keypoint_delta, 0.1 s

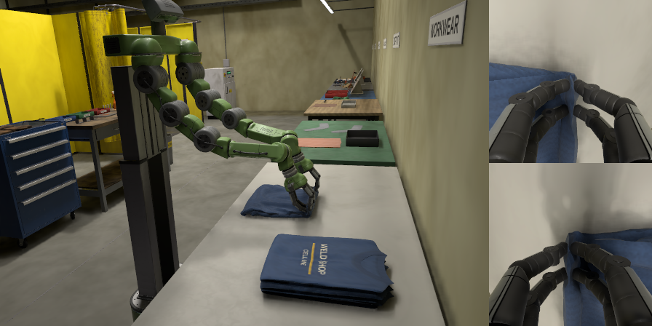R 230 605 1403, 42 90 -12, -86 44 26, 0, tips 18 -9 148, 18 8 147, -18 8 146, -18 -9 147. L 292 605 1610, 43 90 -12, 86 -44 -25, 1, tips 18 10 146, 18 -8 146, -18 -9 146, -18 10 147. Base. Camera 1448, -1 28 96, 100 5 0

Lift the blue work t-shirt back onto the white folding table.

R500500500496501501504497499t500511493i500483490m500486492r500516490 L500500500496502501503498499t500492495i500515491m500516491r500483491 B500500500
